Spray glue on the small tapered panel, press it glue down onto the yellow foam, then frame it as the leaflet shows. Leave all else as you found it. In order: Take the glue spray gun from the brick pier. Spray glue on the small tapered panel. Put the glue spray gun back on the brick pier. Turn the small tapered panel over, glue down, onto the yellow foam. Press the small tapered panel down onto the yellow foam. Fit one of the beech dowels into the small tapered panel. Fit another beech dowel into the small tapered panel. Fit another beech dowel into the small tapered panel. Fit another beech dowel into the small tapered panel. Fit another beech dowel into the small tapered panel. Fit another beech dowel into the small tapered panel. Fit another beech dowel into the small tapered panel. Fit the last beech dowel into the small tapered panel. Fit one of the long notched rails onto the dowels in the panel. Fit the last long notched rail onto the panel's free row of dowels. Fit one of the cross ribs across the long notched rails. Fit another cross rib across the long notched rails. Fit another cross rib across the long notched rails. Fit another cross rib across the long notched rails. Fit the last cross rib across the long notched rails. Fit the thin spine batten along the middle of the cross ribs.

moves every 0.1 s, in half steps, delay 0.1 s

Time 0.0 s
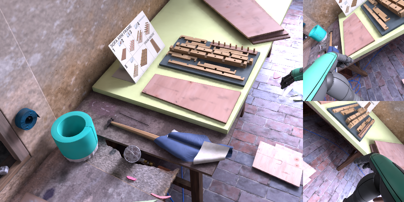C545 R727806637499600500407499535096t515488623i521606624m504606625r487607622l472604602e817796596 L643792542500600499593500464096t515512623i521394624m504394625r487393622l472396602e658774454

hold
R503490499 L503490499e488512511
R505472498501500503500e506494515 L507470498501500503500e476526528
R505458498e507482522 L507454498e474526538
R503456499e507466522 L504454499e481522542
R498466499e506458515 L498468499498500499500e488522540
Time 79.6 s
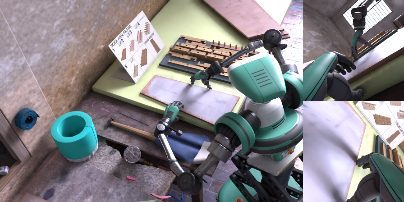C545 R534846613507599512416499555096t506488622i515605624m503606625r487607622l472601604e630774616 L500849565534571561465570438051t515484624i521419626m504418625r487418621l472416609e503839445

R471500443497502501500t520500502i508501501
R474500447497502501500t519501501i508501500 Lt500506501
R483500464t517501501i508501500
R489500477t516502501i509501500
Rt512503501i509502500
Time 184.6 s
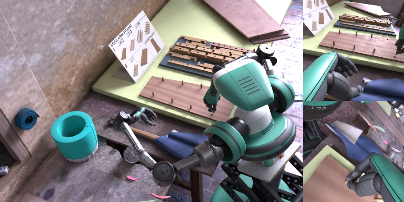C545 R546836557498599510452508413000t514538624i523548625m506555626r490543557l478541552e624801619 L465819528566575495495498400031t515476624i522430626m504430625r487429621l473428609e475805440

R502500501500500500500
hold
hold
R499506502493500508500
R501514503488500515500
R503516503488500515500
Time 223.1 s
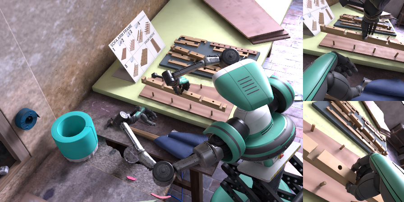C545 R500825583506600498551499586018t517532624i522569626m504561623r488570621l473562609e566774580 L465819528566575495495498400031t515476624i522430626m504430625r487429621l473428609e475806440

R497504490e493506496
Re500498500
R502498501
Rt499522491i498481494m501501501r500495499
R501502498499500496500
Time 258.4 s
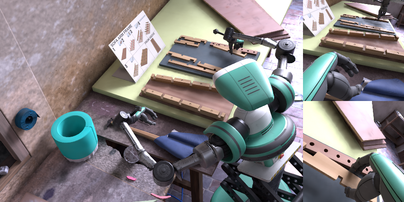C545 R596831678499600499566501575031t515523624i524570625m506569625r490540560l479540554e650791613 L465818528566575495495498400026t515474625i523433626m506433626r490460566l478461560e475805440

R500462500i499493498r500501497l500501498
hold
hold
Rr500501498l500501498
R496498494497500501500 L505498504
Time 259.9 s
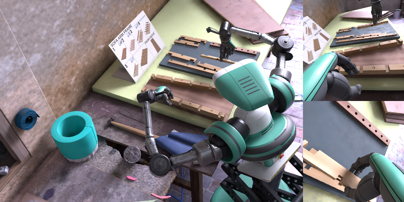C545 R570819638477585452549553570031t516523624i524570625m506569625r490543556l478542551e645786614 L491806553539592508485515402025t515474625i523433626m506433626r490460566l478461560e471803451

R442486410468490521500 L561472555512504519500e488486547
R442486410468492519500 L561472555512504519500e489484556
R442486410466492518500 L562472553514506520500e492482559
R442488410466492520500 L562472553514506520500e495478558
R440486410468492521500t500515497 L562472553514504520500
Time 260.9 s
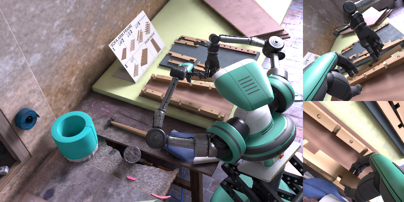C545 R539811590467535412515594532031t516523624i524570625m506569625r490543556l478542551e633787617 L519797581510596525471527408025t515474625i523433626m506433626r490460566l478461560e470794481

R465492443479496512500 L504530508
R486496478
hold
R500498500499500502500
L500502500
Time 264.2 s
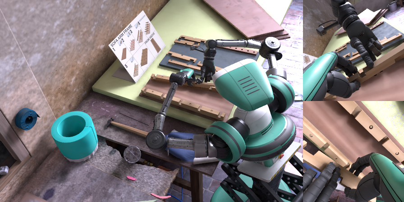C545 R534810583467525409509597523034t516522624i524571625m506571625r490543556l478542551e631789617 L519811585516596523467527410007t515465624i524443626m506443625r490460558l479461553e469802482

Rt500498500i500502500m500502500
Rt500497500i500503500m500503500 Lr500499499l500499499
hold
hold
Rm500501500r500498502l500499502 Lr499498499l500499500
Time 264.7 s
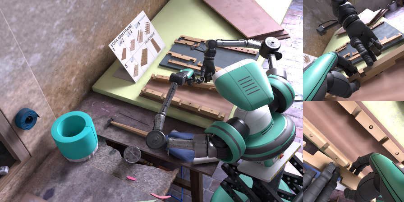C545 R534809583467525409509597523041t515519624i524574625m506574625r490543556l478542551e631789617 L519811585516596523467527410007t515465624i524443626m506443625r490459556l478459551e469802482

Rm500501500r500499504l500499503
Ri500501500r500498507l501498506
Rl500499504
Rr500500504
Rr500500502l500500502
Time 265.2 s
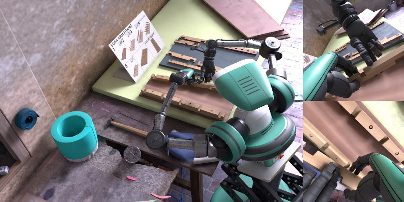C545 R534809583467525409509597523042t515518624i524575625m507575625r490541563l478540556e631789617 L519811585516596523467527410007t515465624i524443626m506443625r490457556l478458551e469802482

Rr500500502 B499500501
Rr500500502 B492500505
Rr500500502l501500501 B479500512
Rl501500501 B463499520
Rr500499501 B451498526
Rl500500501 B443498531
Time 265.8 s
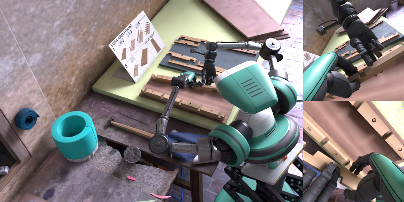C545 R537810573471525408509597524042t515518624i524575625m507575625r490541566l479540559e633789609 L522812574515596523471527408007t515465624i524443626m506443625r490457556l478458551e479802465

Rl500499501 B441498533
B443498532
B450498528
B461499522
B475500514
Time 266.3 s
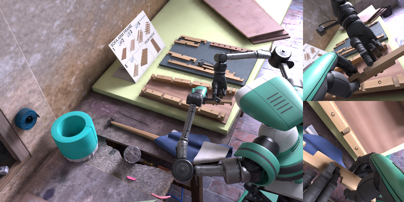C545 R549809544481525405506597525042t515518624i524575625m507575625r490540566l478539560e640789593 L535811544512596526481528406007t515465624i524443626m506443625r490457556l478458551e501802433

hold
hold
hold
hold
hold
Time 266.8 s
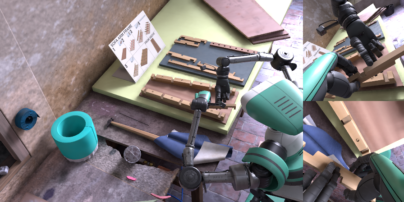C545 R550810541483525405506597524042t515518624i524575625m507575625r490540566l478539560e640789591 L536812541512596525483527405007t515465624i524443626m506443625r490457556l478458551e504802430

hold
hold
hold
hold
hold
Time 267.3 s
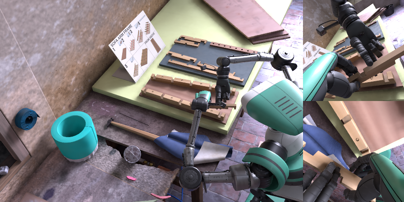C545 R550810541483525405505597525042t515518624i524575625m507575625r490540566l478539560e640789591 L536811541512596525483527405007t515465624i524443626m506443625r490457556l478458551e504802430

R515502535512504496500t500501500i500499500m500499500 L493510464500496500500
R530506574527508490500 L488524437498490499500t503484495
R530508597534510486500 L492524463496478499500
R522510603537510485500 L499516515493466496500
R517512610537510483500e500478494 L502512549491460495500
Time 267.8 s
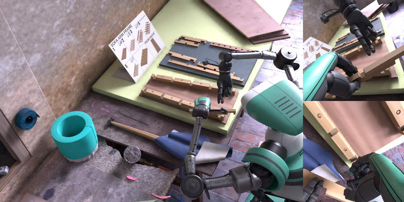C545 R555811556480543412514590541040t516519624i524574625m506574625r490540566l478539560e644787591 L534815533510596525494526404007t515465624i524443626m506443625r490457556l478458551e504803423

R515512609539510484500 L503510560491458497500
R516508607539510486500 L505508559492458497500
R517508605539510486500 L505508559492456497500
R517510605539512484500 L505510559492456497500e511468580
R514512606539512484500 L504510561492456497500e517472586
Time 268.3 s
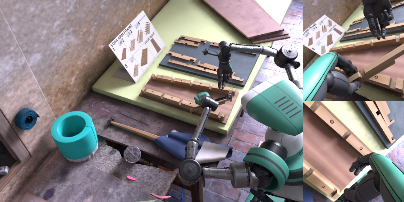C545 R560816585481572433530570566040t516519624i524574625m506574625r490540566l478539560e643783590 L535818548505598520531518407007t515465624i524443626m506443625r490457556l478458551e505797443

R514512606539510484500 L504508561492456497500e523476588
R515514605539510484500 L505510559491458495500e529478588
R515512605541510486500 L503508558492458497500
R515512605541510486500 L503510558492456497500
R515512605539510486500e480492495 L504508561492456497500
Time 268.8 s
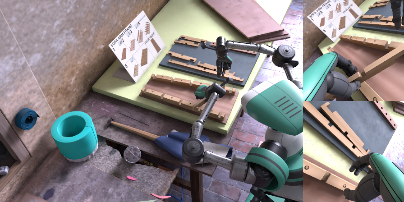C545 R564820613487592462544540580040t516519624i524574625m506574625r490540566l478539560e639781589 L535821564502599514565510424007t515465624i524443626m506443625r490457556l478458551e513792465

R513514604539510484500e474494495 L504510561492458497500
R513518604541512485500e474498495 L503516558492458497500
R511528597539510486500 L505524554492460497500e564488571
R509544573529506491500 L504534537496474499500e546488545
R507556542516504495500 L502540518500488500500e518500517
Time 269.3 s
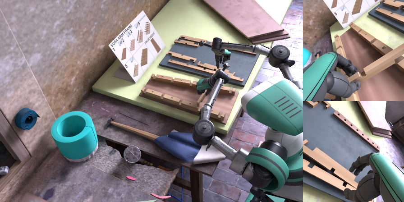C545 R568826641498600494555506583040t516519624i524574625m506574625r490540566l478539560e633782588 L536826578501600507588502453007t516465624i524443626m506443625r490457556l478458551e527788484

R502544518510502497500 L499530502e499508502
L498510499e498502499
hold
R501498498
hold
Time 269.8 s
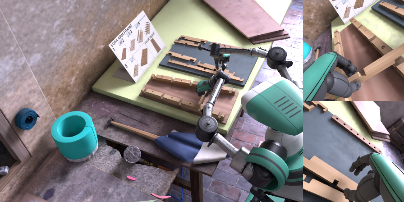C545 R569833645500600500556501583040t516519624i524574625m506574625r490540566l478539560e632784589 L536831579501600507589503455007t516465624i524443626m506443625r490457556l478458551e527789484

hold
hold
R501500498
hold
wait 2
L498504495502502501500
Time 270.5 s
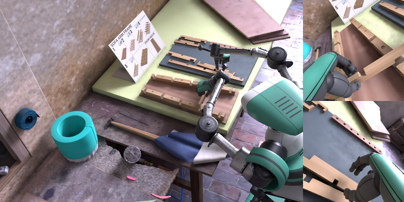C545 R568834645500600500556501583040t516519624i524574625m506574625r490540566l478539560e632784589 L536831579501600507589503455007t516465624i524443626m506443625r490457556l478458551e527789484

L496510492501504503500
L496514492
L499516497t501485495i498510497m499506498
L500518500
L500520500
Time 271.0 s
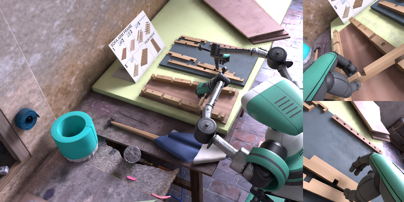C545 R569834645500600500556501583040t516519624i524574625m506574625r490540566l478539560e632784589 L535835578500600508588504453007t515465624i523443626m506443626r490457556l478458551e526791483

L501514498
L501504498
hold
hold
hold
L502500501503500503500
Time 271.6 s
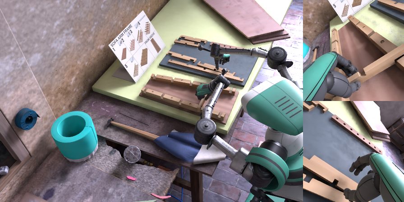C545 R569834645500600500556501583040t516519624i524574625m506574625r490540566l478539560e632784589 L535837578500600508588504453007t515465624i523443626m506443626r490457556l478458551e525792483

L502502501
L503504499503500503500
L501504496
hold
L503502499
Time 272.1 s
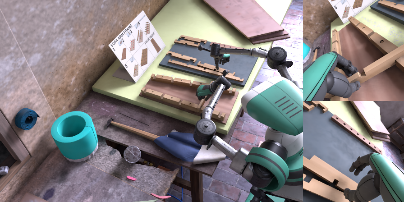C545 R569834645500600500556501583040t516519624i524574625m506574625r490540566l478539560e632784589 L536838578498599510588507454007t515465624i523444626m506443626r490457556l478458551e525792482

L502502501
L501500503
L497500503
hold
L498500499
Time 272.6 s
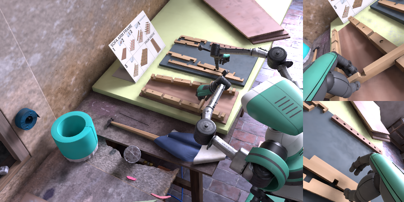C545 R569834645500600500556501583040t516519624i524574625m506574625r490540566l478539560e632784589 L535838579498599510588507454007t515465624i523444626m506443626r490457556l478458551e525793483

L499500497
L501502498
L503502499
hold
hold
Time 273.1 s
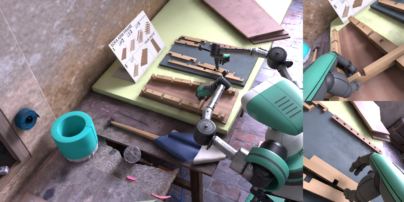C545 R568834645500600500556501583040t516519624i524574625m506574625r490540566l478539560e632784589 L536839578498599510588507454007t515465624i523443626m506443626r490457556l478458551e525793483

hold
L501506498
L501512498
L501516498
L500514500502500501500
L500510500i498511495m500507497
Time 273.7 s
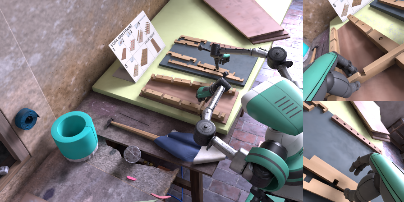C545 R568834645500600500556501583040t516519624i524574625m506574625r490540566l478539560e632784589 L536842578498599510588507454007t515465624i523443626m506443626r490457556l478458551e525795483

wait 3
Lt501492498i499505499m500503499
Lt500499500i500500501m499500500
Lt500501500i500499500m500499500
Lt500502500i500499500m500498500
Lt500502500i500498499m500498500
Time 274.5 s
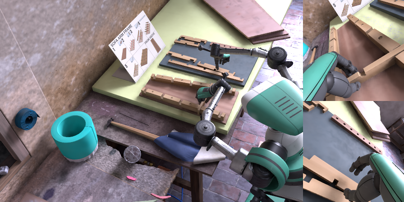C545 R569834645500600500556501583040t516519624i524574625m506574625r490540566l478539560e632784589 L536842578497599511588507454011t515467625i524442626m506442626r490457556l478458551e524795482

Lt500503500i500497500m500497500
Lt500507499i500491499m500492499r500502504l501502502
Lt500505500i500493500r500501504l500501503
Lt500503500r500502507l501502505
Li500499500l500500504
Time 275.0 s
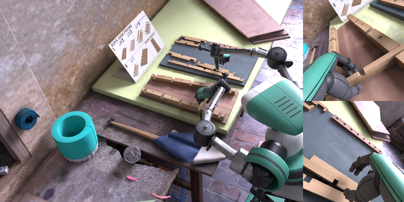C545 R569834645500600500556501583040t516519624i524574625m506574625r490540566l478539560e632784589 L536843578497599511588507454025t515473624i524434626m506434625r490459560l478460554e524795482

Lr500500504
Lr500500502l500500502
Lt500499500r500500502
hold
Lr500500502l501500501
R494500504505500498500
R485500512514500490500
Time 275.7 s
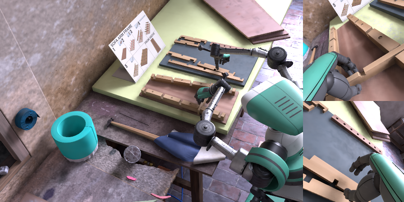C545 R568834645500600501556499583040t516519624i524574625m506574625r490540566l478539560e632784589 L536842578497599511588507454024t515473624i524434626m506433625r490459566l479460558e524795482

R479502518522500484500 Ll500501501
R478504522525502483500
R483510518522502486500
R491520508
R497524501
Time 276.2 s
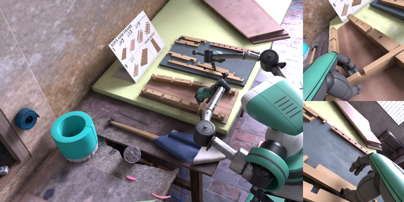C545 R564836650512598517556479580040t516519624i524574625m506574625r490540566l478539560e622786587 L535843578497599511588507454024t515473624i524434626m506433625r490459566l478461559e524795482

R503520499
R503512503
R508504509
R512500515t499500500
R513500517
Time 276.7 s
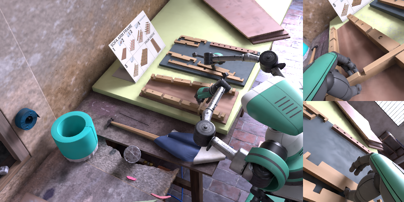C545 R566839652512598517556479580040t515519624i524574625m506574625r490540566l478539560e622788587 L536842578497599511588507454024t515473624i524434626m506433625r490459566l478461559e524795482

R510500514
hold
R502496501
R499488497
R497476497
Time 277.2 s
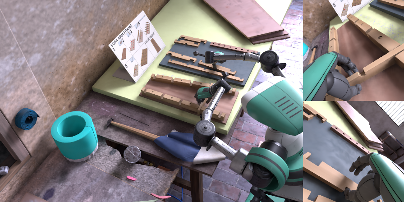C545 R567838653512598517556479580040t515519624i524574625m506574625r490540566l478539560e623788587 L536843578497599511588507454024t515473624i524434626m506433625r490459566l478461559e524795482

R497464497
R499466497
R501480498
hold
hold
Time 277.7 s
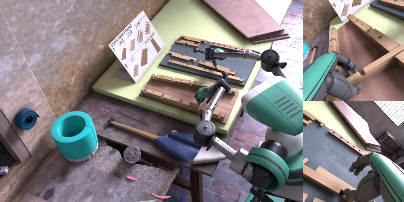C545 R566833653512598517556479580040t515519624i524574625m506574625r490540566l478539560e623786587 L536842578497599511588507454024t515473624i524434626m506433625r490459566l478461559e524795482

R513510487487500508500e523494506 L501462498e504480501
R526522475475502517500e547496512 L503426499e507462498
R531526472473502518500 L503406499e511454499
R525528477476502513500 L504416499
R513530487487502508500 L500448500
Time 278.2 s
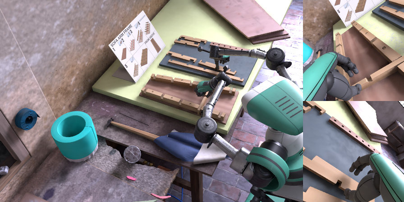C545 R571838647501600500558499582040t515519624i524574625m506574625r490540566l478539560e632786589 L536826578497599511588507454024t515472624i524434626m506433625r490459566l478461559e526787482

R502528494
R501518498
hold
hold
hold
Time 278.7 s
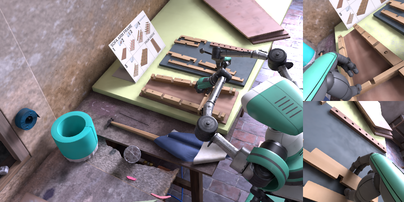C545 R571842647500600499558501581040t515519624i524574625m506574625r490540566l478539560e633788590 L536824578497599511588507454024t515472624i524434626m506433625r490459566l478461559e527786482

hold
hold
R500498500
Rt501500500
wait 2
Rt500505500i500495500m500495500
hold
Ri500495500m500495500
Rt500501500i500499500m500499500
Rt500507499i499497500m500497499r500500499l501500499
Rt501513497i499494499m500494498r500500497l501500497
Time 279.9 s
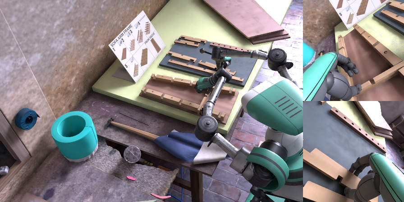C545 R571842647500600499558501581034t515522625i524571626m507570626r490540566l479539559e633788590 L536824578497599511588507454024t515472624i524434626m506433625r490459566l478461559e527786482

Rt501517496i499492498m499493497
Rt501515496m499493497r500500497
R500492500t501516496i499491498m499491497r500500497l501501497
R500480500
R500464500r500500497
